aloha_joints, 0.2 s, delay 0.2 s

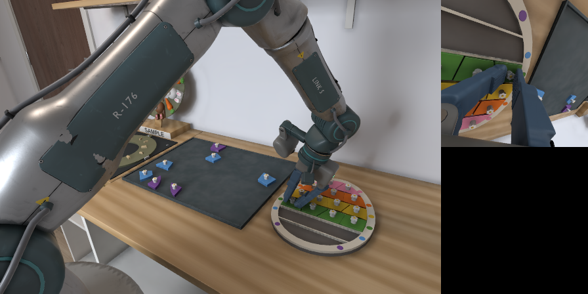R joints -23 47 92 27 50 -36, 527 304 32, -23 29 -93, -59 72 37, 16. Torso joints 150. Base. Camera 227 -283 496, 19 88 -43, 97 -24 -7
[-0.398, 0.823, 1.608, 0.479, 0.879, -0.631, 0.18, 0.150, 0.000, 0.000, 0.000]

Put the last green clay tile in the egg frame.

[-0.431, 0.790, 1.590, 0.436, 0.952, -0.665, 0.18, 0.150, 0.000, 0.000, 0.000]
